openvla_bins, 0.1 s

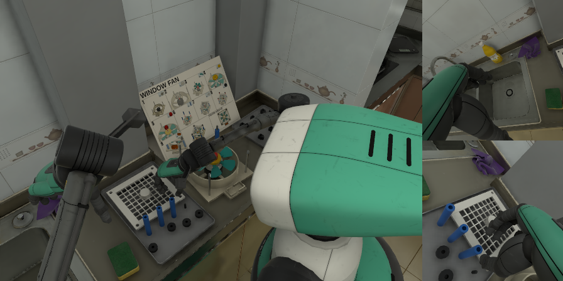R -126 157 1000, -1 73 68, -93 -25 26, 32, tips 15 23 125, 24 70 125, 6 70 126, -10 40 66, -21 39 60. L -231 111 570, 0 73 69, 87 34 -35, 96, tips 15 12 123, 21 -106 124, 4 -106 125, -13 -107 122, -28 -104 102. Base. Camera 1719, 1 -73 -69

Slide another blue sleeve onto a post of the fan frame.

128 129 129 128 128 128 84 128 128 128 128 128 128 128 128 128 128 128 128 128 128 128 128 128 128 128 128 128 255 128 128 128 128 128 128 128 128 128 128 128 128 128 128 128 128 128 128
